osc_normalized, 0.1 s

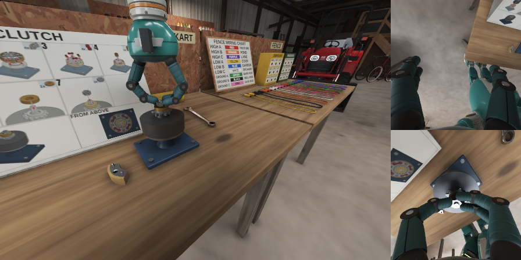R 426 -217 115, 0 -1 -100, -70 -71 0, 9, tips 0 -15 129, 12 8 129, -12 14 131. L 445 356 426, 0 0 -100, 0 -100 0, 126, tips 0 75 145, 12 -74 147, -12 -74 147. Base. Head -46 30. Camera 171 -65 211, 60 -62 -50, -72 -70 0

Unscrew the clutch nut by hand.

[-0.003, -0.003, -0.002, 0.000, 0.000, -0.086, 0.77, 0.000, -0.010, -0.001, 0.000, 0.010, 0.000, 0.000, 0.010, 0.000, 0.000, 0.000, 0.000, 0.000, 0.000, 0.000, -1.00, 0.000, 0.000, 0.000, 0.000, 0.000, 0.000, 0.000, 0.000, 0.000, 0.000, 0.000, 0.000, 0.000, 0.000]
